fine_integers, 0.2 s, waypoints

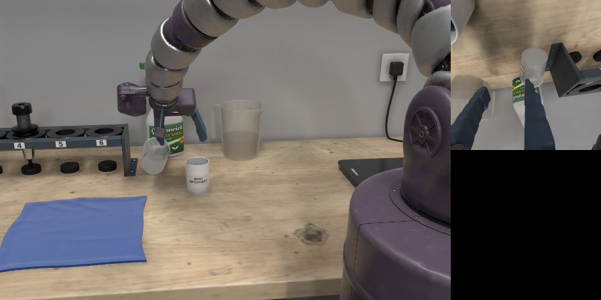R 767 358 86, 66 4 -75, -6 100 0, 90. Camera -404 329 487, 93 -10 -35, -11 -99 0
76712,35817,8581,-735,24197,316,9023

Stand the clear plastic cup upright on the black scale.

77331,41578,9378,121,24237,-39,9023
